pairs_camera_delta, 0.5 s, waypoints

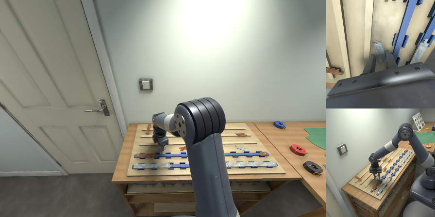R -15 239 739, 0 81 59, 45 52 -72, 31. Base. Camera 674, 0 -81 -59

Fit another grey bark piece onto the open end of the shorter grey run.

position x=+0 y=+14 z=+10 rotation rx=-0.1 ry=-0.4 rz=-0.3 | base forward=+0 left=+0 turn_left=+0.0
